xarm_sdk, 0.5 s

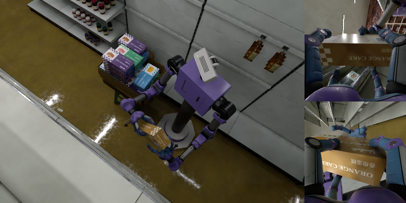R 504 -42 1042, -5 95 -30, -69 -25 -68, 117, tips 0 -71 179, 68 -2 179, -2 66 179, -65 2 178. L 498 87 1039, 3 -80 59, -69 -45 -57, 176, tips 0 98 179, 98 0 179, 0 -98 179, -98 0 179. Camera 803 264 2510, -31 -29 -91, -76 65 5
right.set_servo_cartesian([503.7, -42.3, 1041.8, -113.6, 41.8, -13.1])
right.set_gripper_position(510)
right.move_thumb(0.0, -71.0, 178.6)
right.move_index(68.0, -1.7, 178.7)
right.move_middle(-2.4, 65.8, 178.5)
right.move_ring(-65.0, 1.9, 178.3)
left.set_servo_cartesian([498.2, 87.3, 1039.0, -43.8, -34.5, 151.8])
left.set_gripper_position(766)
left.move_thumb(0.0, 97.8, 179.1)
left.move_index(97.9, -0.2, 179.1)
left.move_middle(-0.2, -98.0, 178.9)
left.move_ring(-97.6, 0.0, 179.0)

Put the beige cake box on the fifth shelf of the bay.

right.set_servo_cartesian([503.7, -42.3, 1043.0, -113.0, 41.9, -12.7])
right.set_gripper_position(444)
right.move_thumb(-1.0, -59.6, 177.3)
right.move_index(50.8, 10.8, 175.8)
right.move_middle(10.3, 49.9, 175.4)
right.move_ring(-49.3, -11.0, 174.8)
left.set_servo_cartesian([499.0, 61.7, 1058.3, -43.8, -34.5, 151.9])
left.set_gripper_position(768)
left.move_thumb(0.0, 98.0, 179.1)
left.move_index(98.2, -0.2, 179.0)
left.move_middle(-0.2, -98.2, 178.7)
left.move_ring(-98.0, 0.0, 178.9)
